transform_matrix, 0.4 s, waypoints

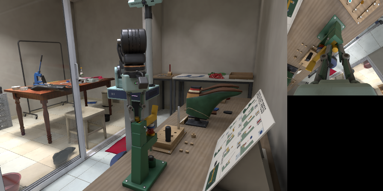R 854 558 229, 0 0 -100, 71 -70 0, 17. Base. Camera 1337 843 420, -86 -46 -22, -46 89 -3
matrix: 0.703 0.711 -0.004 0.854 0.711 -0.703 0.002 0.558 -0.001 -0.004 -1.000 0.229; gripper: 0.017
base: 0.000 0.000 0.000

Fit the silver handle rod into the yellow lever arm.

matrix: 0.703 0.711 -0.004 0.854 0.711 -0.703 0.002 0.559 -0.002 -0.005 -1.000 0.230; gripper: 0.028
